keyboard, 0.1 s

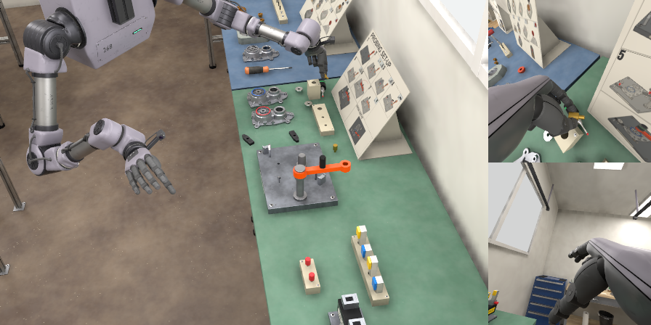R -257 948 1004, 59 44 -67, -7 -80 -59, 96, tips 15 -12 123, 26 105 124, 5 106 125, -16 106 122, -40 102 103. L 224 1235 1902, 13 95 -30, -21 -27 -94, 2, tips 14 -35 124, 21 -58 126, 5 -45 63, -12 -43 56, -28 -40 51. Base. Camera 1333, -5 66 75, 100 7 0

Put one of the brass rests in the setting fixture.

L> a6 r2 s14 k1 e7 j3 x2
